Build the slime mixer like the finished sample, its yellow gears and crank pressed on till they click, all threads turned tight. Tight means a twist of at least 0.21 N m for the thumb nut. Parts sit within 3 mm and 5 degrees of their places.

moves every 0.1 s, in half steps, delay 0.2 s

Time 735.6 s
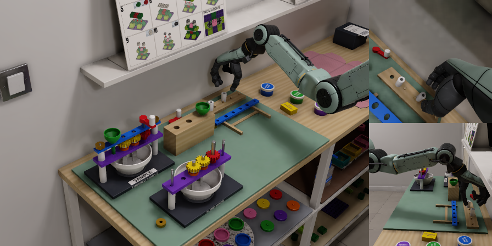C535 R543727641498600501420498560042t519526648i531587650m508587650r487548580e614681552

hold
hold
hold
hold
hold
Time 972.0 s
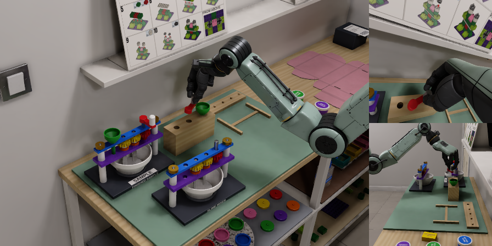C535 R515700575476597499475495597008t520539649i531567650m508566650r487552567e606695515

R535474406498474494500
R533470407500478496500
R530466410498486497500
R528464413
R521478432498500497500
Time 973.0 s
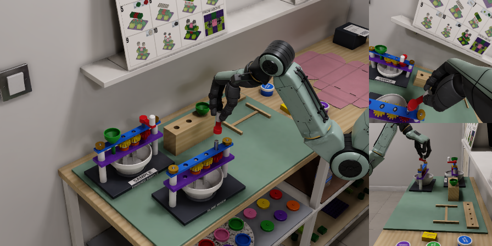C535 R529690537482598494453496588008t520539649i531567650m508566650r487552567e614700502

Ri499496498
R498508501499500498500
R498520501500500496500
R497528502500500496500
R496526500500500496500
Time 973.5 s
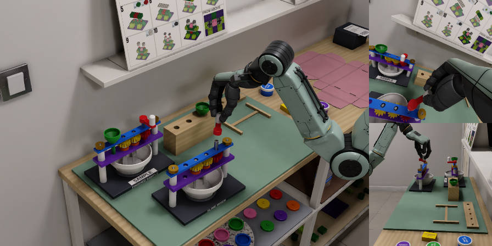C535 R529691537483598493453498588009t520539649i531567650m508567650r487552567e614700503

R497522499
R500518500
R500512500
hold
hold
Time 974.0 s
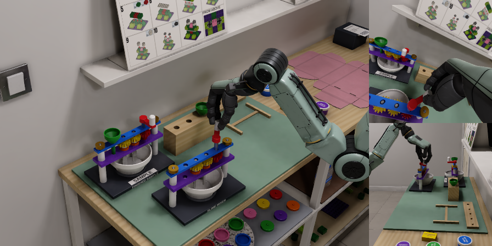C535 R529698537485599493453499588009t519539649i531567650m508567651r487552567e616701502

R508504497
R514508496501502502500t501507498i499496499
R522506493m500495498
R525502487
R524502482
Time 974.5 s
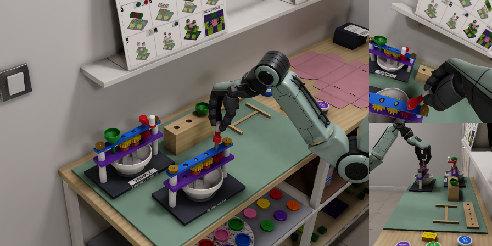C535 R531699537484599493454499589008t520540649i531568650m508567651r487552567e620702501

R521502477499502498500t498506498
R519502474
R514502470500500500500
R508502464500500500500t497506498m500498499r500499501
R502502463500502500500
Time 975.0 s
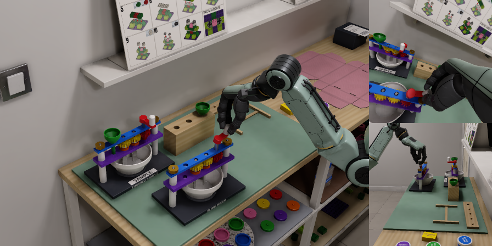C535 R537698533484599494455498589009t522539649i531569651m508565650r487552567e625703499

R497502466m500504502
R491502468m501506503
R485502469499500498500
R483502470499502498500
R481500474
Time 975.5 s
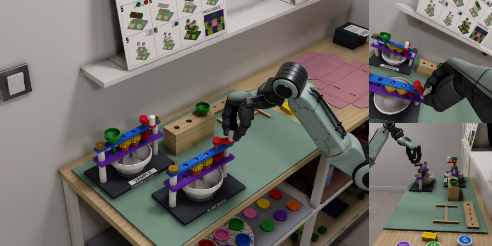C535 R538699524484599495457498590007t519540648i531570651m508562648r487551568e625703496

R483498480t501506499i498493498m500499500
R491498489
R497500495498500501500
R499500498
hold
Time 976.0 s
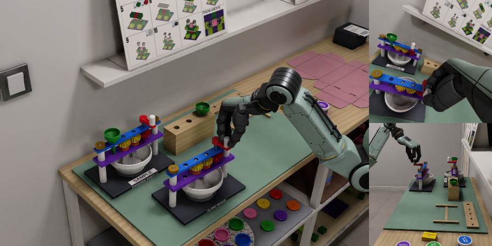C535 R534699519485599495458499591009t520539649i530569651m508566650r487551568e622703495

Rt499505498i500495498
Rt500502500i500498500m500499500
Rt500499500i500501500m500501500
hold
Rt500499500i499501500m500502500
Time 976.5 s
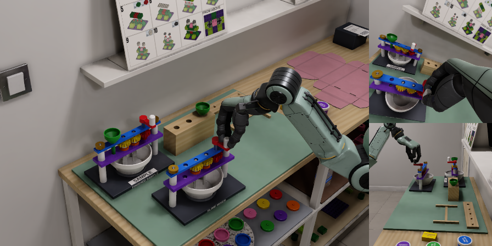C535 R534699519485599494458499591010t521538649i531569651m508565650r487551568e622703495

Rt500499500i499501500m500502500
Rt500497500i500503500m500504500
Rt500496500i500506500m500507500r500499503
Rt499497500i500505500m500508500r500499506
Ri500503499r500498508
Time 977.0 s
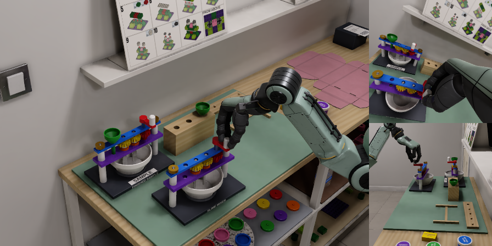C535 R534699519485599494458499591016t520535649i530572651m508569650r487551568e622703495

Rt499500500r500499507
Rt500501500r500499505
Rt500503500
R500494500502496499500r500500502
R500490500503488498500r500500501
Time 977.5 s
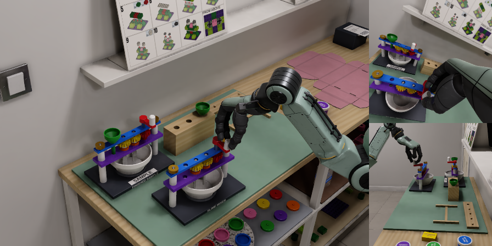C535 R534699519485599494458499591024t520533649i530576650m508576650r487549578e622703495

R498484501503480498500
R498482501503476498500
R498482504503474498500
R498486504503472498500
R498490504504474500500
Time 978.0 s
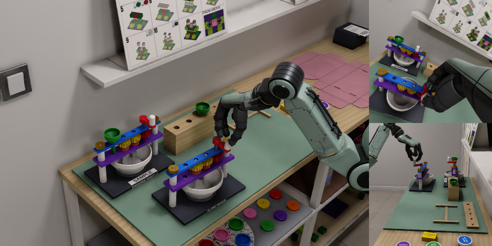C535 R534695519487599495444497583021t520536649i530576650m508576650r487549580e621702496

R496490505504474500500
R496492505505472497500
R494494506505472497500
R491498508503474498500
R489500509503474498500
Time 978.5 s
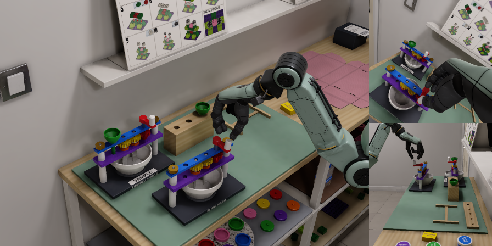C535 R533692520491600496424496565021t520536649i530576650m508576650r487549580e620702499

R490502511503472498500
R490502511503472498500
R490502511503474498500
R490502511504474500500
R490504511504474500500
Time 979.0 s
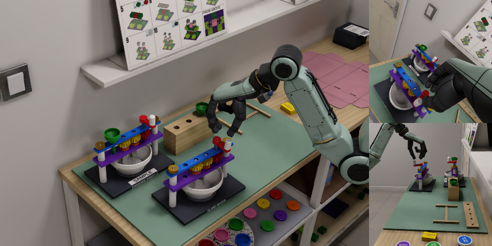C535 R531693523494600498410496543021t520536649i530576650m508576650r487549580e618701502

R492510510503474498500
R492522510503480498500
R493530507502488499500
R498520504
R498506501
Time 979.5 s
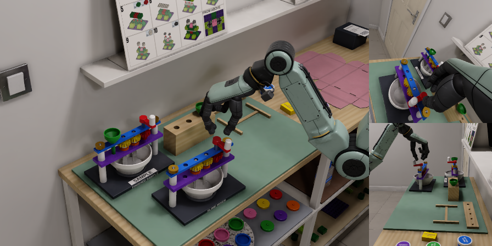C535 R528696526496600500402496522021t520536649i530576650m508576650r487549580e619701504

hold
hold
R502500499502500499500t500503500i500499500m500497500
Rt500506500i500495500m500494500
Rt500506500
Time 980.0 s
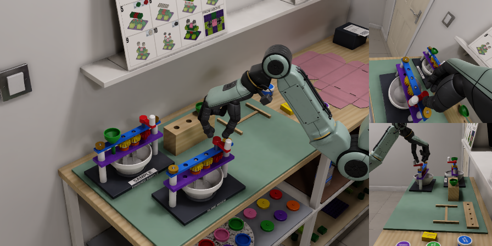C535 R528698526497600501402497521020t520536649i530576650m508575650r487549580e619701504

Rt500506500i500495500m500494500
R501506502t500506500i500495500m500494500
R501512502t500506500i500495500m500494500
R500518500t500506500i500495500m500494500
R500522500i500495500
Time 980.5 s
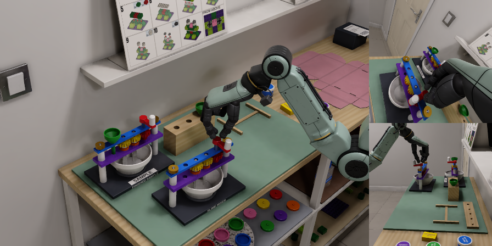C535 R528699526497600501402497521002t520546649i530568650m508566650r487549580e620702504

R502524499t500502499i500498500m500499500
R502532499t500506498i500498499m500499500r500500499
R501538497t500508497i500498499m500499500r500500496
R502544499
R502546499r500500496
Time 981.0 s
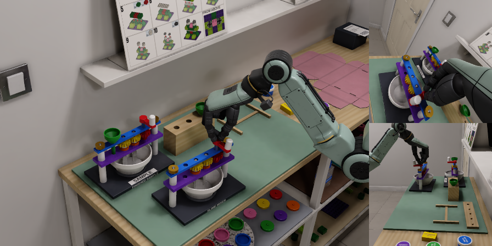C535 R528701526495600502402495521000t520548649i531565650m508559648r487549578e622702503

R500542500r500500497
R500530500r500500497
R500516500r500500497
R500500500r500501497
R502486499i499497499
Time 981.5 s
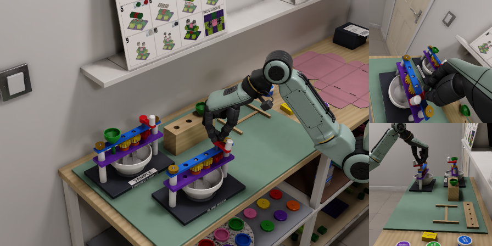C535 R528701526496600501402496521000t519548649i531565650m508559648r487549573e622702503

R502484499r500501498
Rr500501499
Rm500498499
hold
R498500501t500506498r500501499
